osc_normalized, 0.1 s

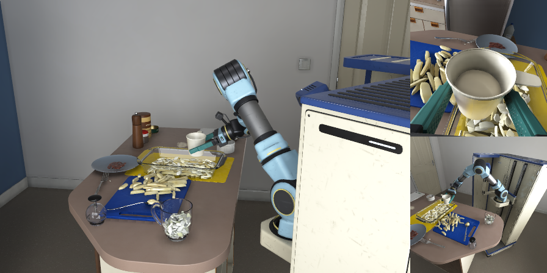R 84 -734 1083, 67 -61 -43, -65 -76 7, 70. Camera 968 529 1618, -57 -76 -30, -80 60 0

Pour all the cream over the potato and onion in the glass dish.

[-0.099, -0.108, -0.017, -0.048, 0.065, -0.021, -0.70]
